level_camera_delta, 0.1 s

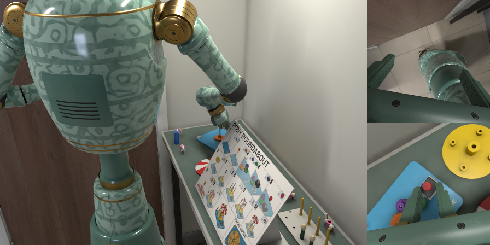R 184 782 1405, 53 85 -1, -2 1 -100, 24. L -410 689 1373, 7 98 20, 94 0 -33, 110. Base. Camera 866, -2 46 89, 100 4 0

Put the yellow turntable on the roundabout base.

R507493475498513491520 L500500500 B500500500
